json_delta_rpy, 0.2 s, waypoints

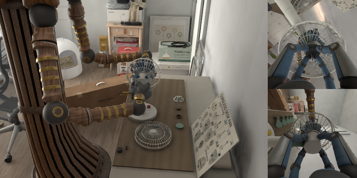R 524 -9 1057, 0 100 0, 71 0 71, 50, tips 0 -33 178, 35 1 178, 0 36 178, -35 0 178. L 526 71 1059, 0 -100 0, 97 0 -26, 42, tips 0 31 178, 31 0 178, 0 -30 178, -30 0 178. Base. Camera 623 -1470 1886, -9 85 -52, 99 10 0

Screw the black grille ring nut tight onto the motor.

{"right": {"position": {"x": 0.4, "y": -0.9, "z": 0.2}, "rotation": {"roll": 0.0, "pitch": -0.1, "yaw": 0.1}, "grip": 0.18, "thumb": {"thumb_x": 0.0, "thumb_y": 29.9, "thumb_z": -16.9}, "index": {"index_x": -41.0, "index_y": -0.9, "index_z": -24.4}, "middle": {"middle_x": 0.9, "middle_y": -39.1, "middle_z": -22.1}, "ring": {"ring_x": 40.0, "ring_y": -0.1, "ring_z": -24.0}}, "left": {"position": {"x": 0.4, "y": 2.5, "z": -0.2}, "rotation": {"roll": 0.0, "pitch": -9.1, "yaw": -0.1}, "grip": 0.14, "thumb": {"thumb_x": 0.0, "thumb_y": -22.7, "thumb_z": -12.3}, "index": {"index_x": -32.0, "index_y": 1.9, "index_z": -18.9}, "middle": {"middle_x": 0.7, "middle_y": 33.7, "middle_z": -19.5}, "ring": {"ring_x": 33.0, "ring_y": 0.1, "ring_z": -19.0}}}
